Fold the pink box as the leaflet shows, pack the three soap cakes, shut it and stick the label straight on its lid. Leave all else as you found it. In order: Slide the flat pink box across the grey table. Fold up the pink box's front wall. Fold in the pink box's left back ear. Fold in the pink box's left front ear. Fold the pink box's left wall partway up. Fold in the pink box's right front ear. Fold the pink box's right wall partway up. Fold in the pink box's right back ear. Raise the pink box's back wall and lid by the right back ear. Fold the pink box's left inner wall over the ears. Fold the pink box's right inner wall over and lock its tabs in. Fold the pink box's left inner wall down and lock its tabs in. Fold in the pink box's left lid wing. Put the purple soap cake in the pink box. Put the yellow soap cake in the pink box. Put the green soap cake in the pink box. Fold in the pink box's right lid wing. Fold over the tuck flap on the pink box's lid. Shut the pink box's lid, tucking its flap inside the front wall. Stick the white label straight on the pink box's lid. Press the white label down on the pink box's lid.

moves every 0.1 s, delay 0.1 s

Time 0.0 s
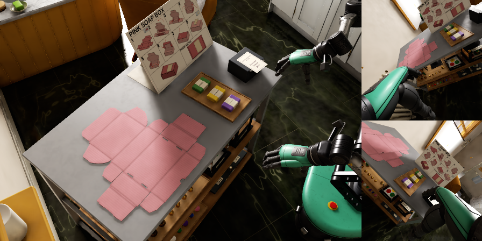C554 R607742481500600500411500545096t515488623i521606624m504606625r487607622l472604602e676714539 L583741384500600500590500456096t515512623i521394624m504394625r487393622l472396602e670737345

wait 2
R501502498499499499500
R502505495497497498500
R503508492495495497500e503502503
R505510488493493496500e503501504
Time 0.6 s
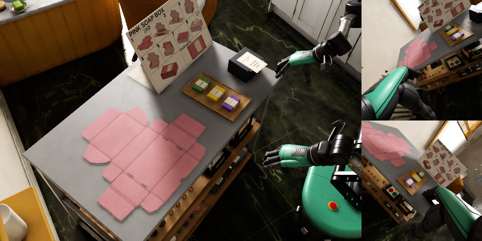C554 R608744479503600496409504541096t515488623i521606624m504606625r487607622l472604602e676714540 L583741384500600500590500456096t515512623i521394624m504394625r487393622l472396602e670737345

R506512485490491495500e504503505
R509514481488490494500e506505505
R511514478485489493500e507506505
R513513475482489492500e508506506
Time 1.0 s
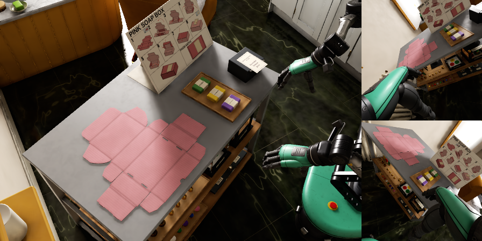C554 R612750470513597480405518525096t515488623i521606624m504606625r487607622l472604602e678716542 L583741384500600500590500456096t515512623i521394624m504394625r487393622l472396602e670737345

R516512472479489492500e509508507
R517507470476489493500e510508508
R517502469473490493500e511509509
R517496469470492493500e512509509
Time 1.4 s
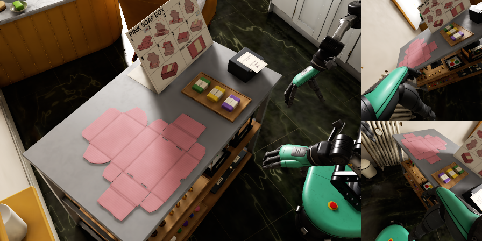C554 R619753458527586456405532504096t515488623i521606624m504606625r487607622l472604602e681719544 L583741384500600500590500456096t515512623i521394624m504394625r487393622l472396602e670737345

R514489471467495494500e514509509
R510481474465499494500e516509509
R504474480463504495500e516509509
R496470489462509495500e518510510
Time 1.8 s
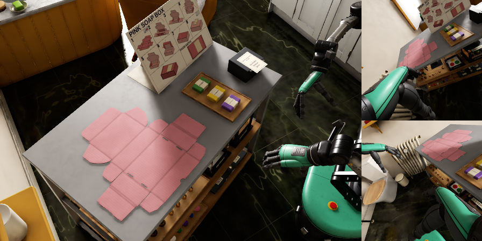C554 R624746445536554424408536482096t515488623i521606624m504606625r487607622l472604602e687722547 L583741384500600500590500456096t515512623i521394624m504394625r487393622l472396602e670737345

R486467500462514494500e518510510
R476464511462519493500e518509508
R467463522461525491500e517509507
R460463535461530488500e516509506
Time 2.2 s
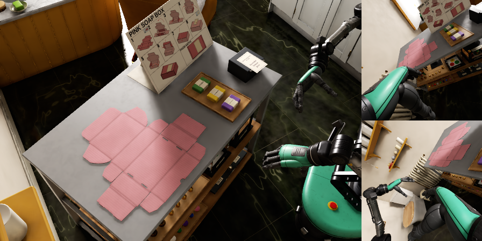C554 R616729445518501402407533484096t515488623i521606624m504606625r487607622l472604602e694726551 L583741384500600500590500456096t515512623i521394624m504394625r487393622l472396602e670737345

R456467546460532483500e514509504
R455470554458533478500e510508501
R457475558456532474500e506508498 L500499500
R463479559452529472500e503508496
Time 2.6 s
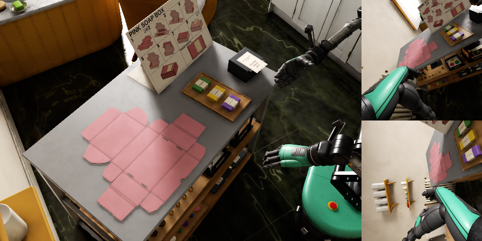C554 R596714466466449421416554501096t515488623i521606624m504606625r487607622l472604602e699729553 L583741384500600500590500456096t515512623i521394624m504394625r487393622l472396602e670737345

R470487556449526469500e499508493
R478496549447522468500
R487506541446519467500
R497515532446518467500
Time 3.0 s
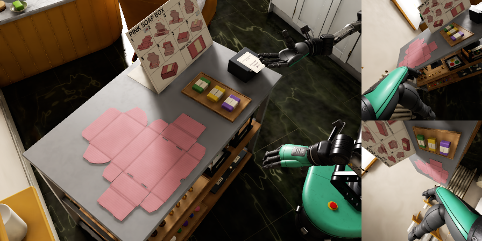C554 R582710493417444496448580469096t515488623i521606624m504606625r487607622l472604602e699732550 L583741384500600500590500456096t515512623i521394624m504394625r487393622l472396602e670737345

R505523524449516467500
R511529519453514468500
R516532517457514469500e502502500
R521532516460514469500e504498504
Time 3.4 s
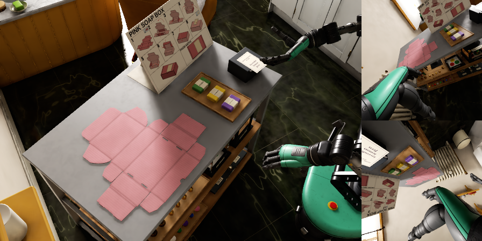C554 R586725504408502538471560426096t515488623i521606624m504606625r487607622l472604602e699735548 L583741384500600500590500456096t515512623i521394624m504394625r487393622l472396602e670737345

R523529517463514471500e507497507
R525527520466515473500e510496510
R525523522469516475500e512495512
R524517523471516477500e513493513
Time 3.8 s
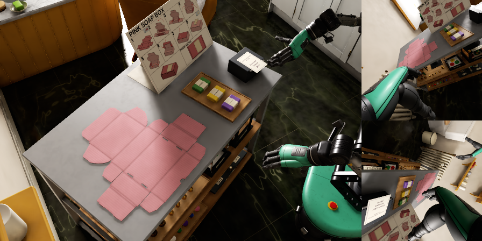C554 R597738512429557541470528409096t515488623i521606624m504606625r487607622l472604602e703733552 L583741384500600500590500456096t515512623i521394624m504394625r487393622l472396602e670737345

R522512523473516480500e514492513
R521508522476516482500e514492513
R519504521478515484500e513491512
R517501519480514486500e513491511
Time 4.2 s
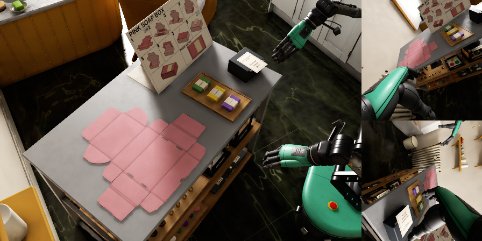C554 R608743521457586527453504412096t515488623i521606624m504606625r487607622l472604602e710730558 L583741384500600500590500456096t515512623i521394624m504394625r487393622l472396602e670737345

R515499517483513488500e512492509
R513498514486511490500e510493508
R510497512488509492500e508494506
R507496509491507494500e506496505
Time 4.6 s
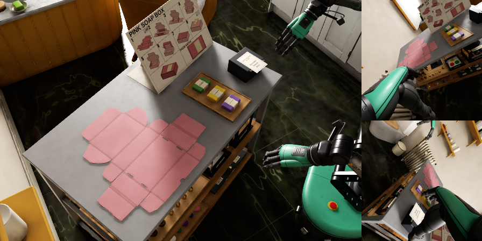C554 R614743527474596512439493421096t515488623i521606624m504606625r487607622l472604602e714727561 L583741384500600500590500456096t515512623i521394624m504394625r487393622l472396602e670737345

R505497506494505496500e504497503
R504499504497503497500
hold
hold
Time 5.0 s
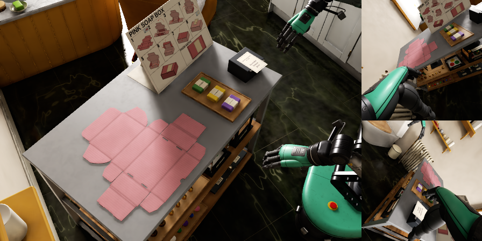C554 R616742529479597507434491425096t515488623i521606624m504606625r487607622l472604602e716726562 L583741384500600500590500456096t515512623i521394624m504394625r487393622l472396602e670737345

hold
L501500509501502501500
L502500521501504501500
L503500535502507502500
L504500546503509503500
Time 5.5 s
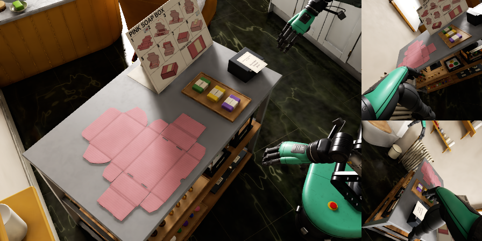C554 R616742529479597508434492425096t515488623i521606624m504606625r487607622l472604602e716726562 L584741389499600501589501454096t515512623i521394624m504394625r487393622l472396602e669737345

L505500551503510503500
L505500553503510503500
L504500553504510504500
L504500553504511504500
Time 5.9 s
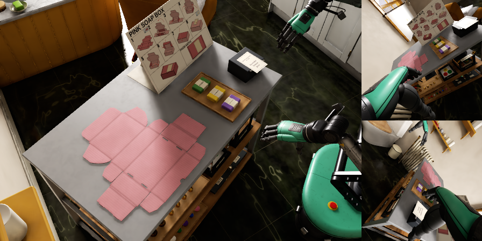C554 R616742529479597508434492425096t515488623i521606624m504606625r487607622l472604602e716726562 L585741413495600506580508440096t515512623i521394624m504394625r487393622l472396602e661735347

L504500553504511503500
L504500554504510503500
L504501554504510504500
L504501553504511504500
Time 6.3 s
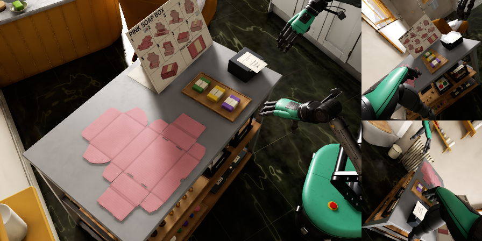C554 R616742529479597508434492425096t515488623i521606624m504606625r487607622l472604602e716726562 L587742436491599511569514429096t515512623i521394624m504394625r487393622l472396602e650733351

L504500553504511503500
L503499554504511503500
L503500554504510504500
L503500551504510504500
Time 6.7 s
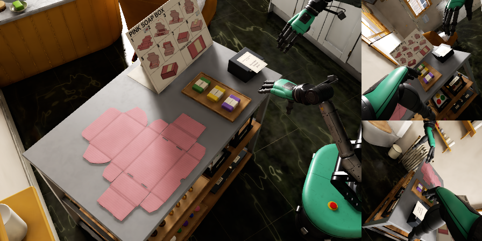C554 R616742529479597508434492425096t515488623i521606624m504606625r487607622l472604602e716726562 L588742459489598517556521420096t515512623i521394624m504394625r487393622l472396602e640737365

L503500540503508503500
L502499527503505502500
R500499499 L501499513
L501500504
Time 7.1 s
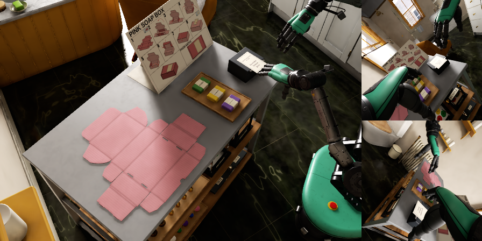C554 R616742529479597508434492425096t515488623i521606624m504606625r487607622l472604602e716726562 L589742474488597522547526416096t515512623i521394624m504394625r487393622l472396602e636740374

hold
hold
R500503500 L500503500
R500511500e498516498 L499511500e497509499
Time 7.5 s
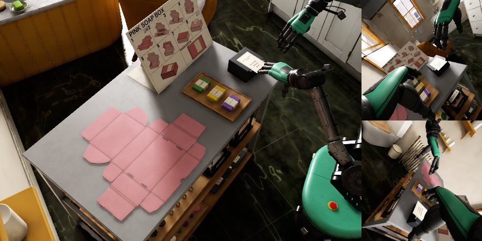C554 R616743529479597508434492425096t515488623i521606624m504606625r487607622l472604602e716726562 L589743475488597523547526416096t515512623i521394624m504394625r487393622l472396602e637740374

R500520500499500499500e496529499 L499520500499501500500e494517498
R499525501e495534500 L499525500499501499500e492523497
R498519501e495530502 L499519501e492521497
R500512500501500501500e496523501 L501512500e493516497
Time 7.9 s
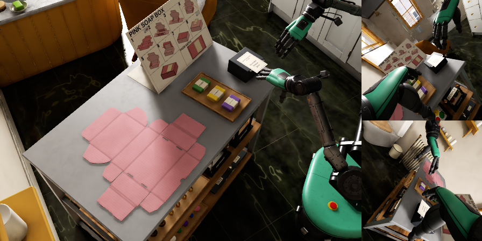C554 R615751529480598507434492425096t515488623i521606624m504606625r487607622l472604602e714736562 L589751475488597522547525415096t515512623i521394624m504394625r487393622l472396602e635746373

R502502499e498512500 L502502499501500501500e496506497
R502497499 Le499499497
hold
hold
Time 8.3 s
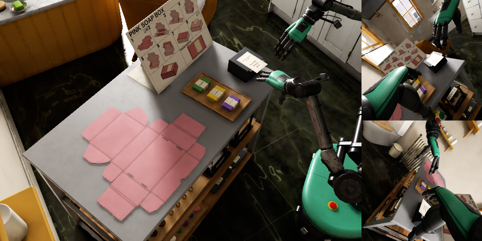C554 R616753528479597508434492425096t515488623i521606624m504606625r487607622l472604602e713742562 L589752475487596523546526415096t515512623i521394624m504394625r487393622l472396602e633750372

hold
hold
B501503500
B502509499
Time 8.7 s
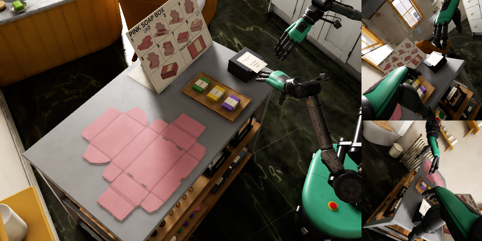C554 R616753528479597507434491425096t515488623i521606624m504606625r487607622l472604602e713742562 L589753475488597523546526415096t515512623i521394624m504394625r487393622l472396602e633750372

B503516497
B504522496
B505529495
B507535494
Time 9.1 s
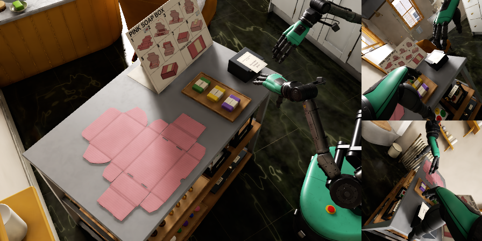C554 R611753522479597507434491426096t515488623i521606624m504606625r487607622l472604602e709742555 L584753469488597523545526415096t515512623i521394624m504394625r487393622l472396602e627750366

B508541493
B509546492
B510552491
B511556490
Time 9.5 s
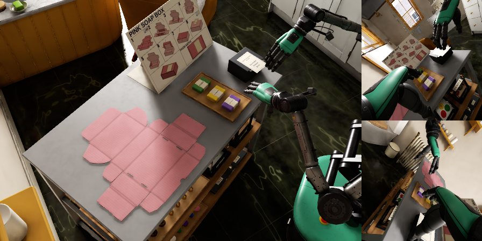C554 R601753509479597508432491427096t515488623i521606624m504606625r487607622l472604602e699742539 L573753456488597523543526414096t515512623i521394624m504394625r487393622l472396602e613750352

B512560490
B512563489
B513567489
B513569488
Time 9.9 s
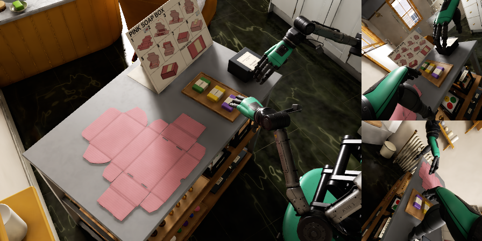C554 R586753491479597509430491430096t515488623i521606624m504606625r487607622l472604602e686742518 L556753439489597524541526412096t515512623i521394624m504394625r487393622l472396602e593750334

B514571488
B514572488
B514572488
B514572488
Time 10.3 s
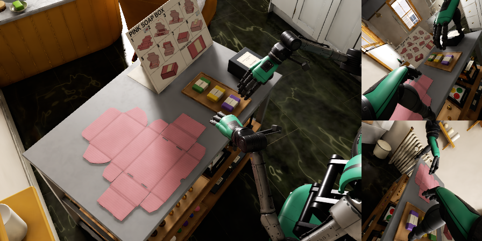C554 R571753473480597509427492432096t515488623i521606624m504606625r487607622l472604602e673742500 L539753422490597524538526411096t515512623i521394624m504394625r487393622l472396602e576750319

B514571488
B514570488
B513567488
B513565489
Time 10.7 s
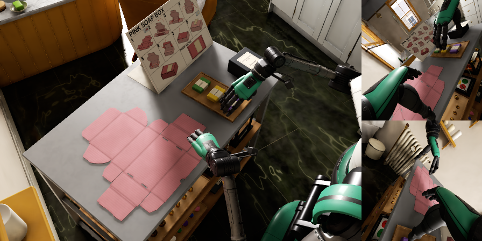C554 R553753454480597510425492434096t515488623i521606624m504606625r487607622l472604602e656742477 L519753404491597524535526410096t515512623i521394624m504394625r487393622l472396602e552750299

B512561490
B511557490
B510553491
B509548492
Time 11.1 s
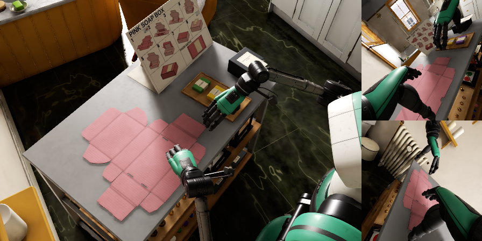C554 R535753437481597511423492437096t515488623i521606624m504606625r487607622l472604602e637742454 L500753388492597525532526409096t515512623i521394624m504394625r487393622l472396602e526750280

B508543493
B507537494
L501499501 B506531495
B505524496
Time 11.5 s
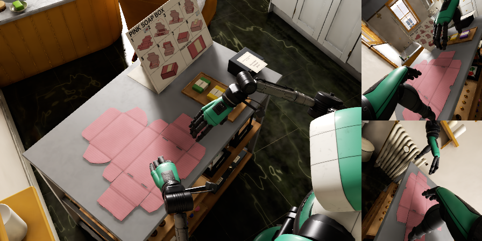C554 R525753427481598511422492438096t515488623i521606624m504606625r487607622l472604602e627742442 L489753379492597525530526408096t515512623i521394624m504394625r487393622l472396602e513750270

B504518496
B502511498
hold
hold
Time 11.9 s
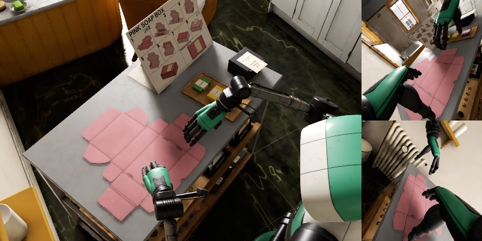C554 R522753424481598511421492439096t515488623i521606624m504606625r487607622l472604602e624742438 L485753376493597525529526408096t515512623i521394624m504394625r487393622l472396602e509750267

hold
hold
hold
hold
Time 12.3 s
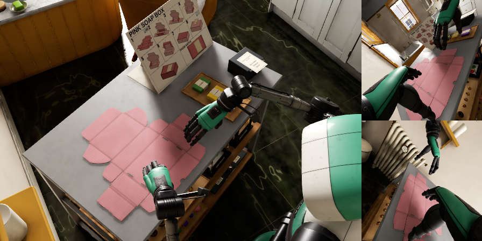C554 R522753424481597511421492439096t515488623i521606624m504606625r487607622l472604602e624742438 L486753376492597525529526408096t515512623i521394624m504394625r487393622l472396602e509750267

hold
hold
R494503506500503501500t500502501i500498501m500497500r500497500l500498501 L492503504500499500500t500498501i500502501m500503500r500503500l500502501
R486507513499507501500t500508501i500492501m500492500r500492500l500494503 L482507508499498500500t500492501i500508501m500508500r500509500l500506503
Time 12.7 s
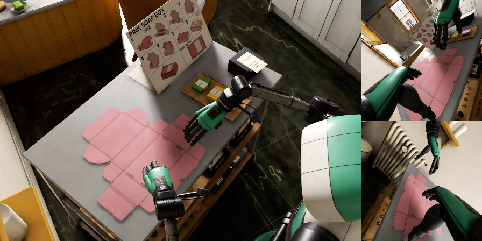C554 R521753425480597512420491440096t515488623i521605624m504606625r488606622l472604602e624742438 L485753377492597525530526408096t515512623i521395624m504394625r487394622l472396602e509750268

R477512523498511501500t500511501i500489501m500488500r500488500l500492504 L469512515498496500500t500489501i500511501m500512500r500512500l500508504
R470515531498515502500t500512500i500487500m500488500r500488500 L458515520498494501500t500488500i500513500m500512500r500512500
R466517534498517503500t500512500i500489500m500488500r500488500l500496502 L453517522498494501500t500488500i500511500m500512500r500512500l501504502
R465517535498518504500t500505500i500499500m500498500r500494500l501494503 L452518522499494501500t500495500i500501500m500502500r500506500l501506503
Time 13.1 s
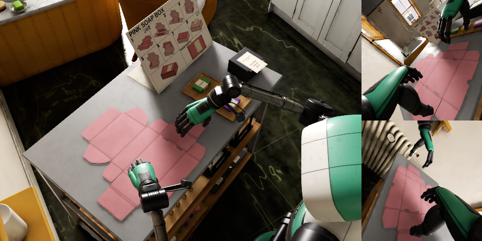C554 R509760437481597512410488458074t515502624i521590625m504592625r488592622l472596606e617744436 L468759384491597521536523410073t515498624i521410625m504409625r488409622l472404606e506750278

R465517535498518504500t500512501i500494501m500496500r500493500l501491503 L452518522499493501500t500488500i500506500m500504500r500507500l501509503
R465518535498518503500t500503500i500498500r500498500 L452518522498493502500t500497500i500502500r500502500l499500500
R464518535498518503500t500504500m500495500r500496500l500495501 L451517522498494502500t500496500i500504500m500505500r500504500l500499500
R464518535498518504500i500498499m500495500 L451517522498494501500m500501500l499501500
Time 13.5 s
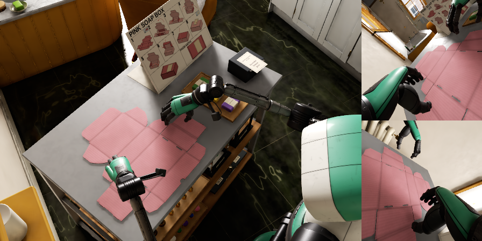C554 R496766450480597513403483480063t515510625i521586626m504588625r488586622l473588609e609744434 L450767392488598518543521412063t515490624i521413625m504412625r488414622l473411609e504748289

R465518534498518504500t500508500i500497500m500498500 L452518522499493501500t500485499i500508500m500503500
R467518532499517503500t501522497i500489499m500495499 L455518521499493502500t499500500i500502500l500502500
R475521525500513503500t500499500i500499500m500499500 L466521515499495502500t500494500i500504500m500504500l500501500
R484523516500508502500 L478522509499497502500t500508500i500498500m500501500
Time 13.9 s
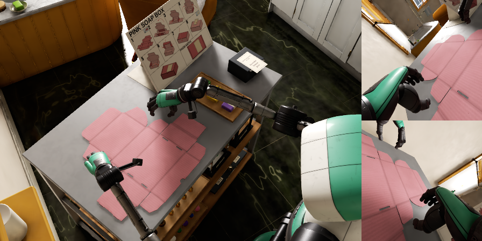C554 R481776465480597515403479506043t516523623i521579625m504583625r488584622l473586609e592740427 L430776402487598514551519416054t515485624i521418626m504415625r488416622l472413609e502739311

R493520508500504501500 L489520504l500501500
R498514502 L496514502t500505500
L500508500
R501502500
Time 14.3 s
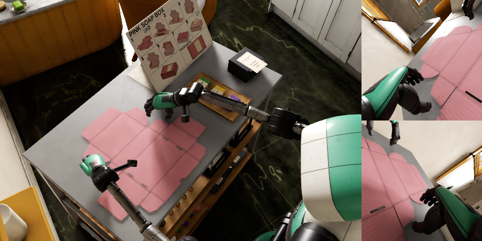C554 R479782467480597516403478510059t515510625i521584625m504584625r488584622l473586609e589740425 L427783403485598513552519417059t515490624i521417626m504416625r488416622l472414609e503737315

R500500500
hold
hold
R500501500 L500501500
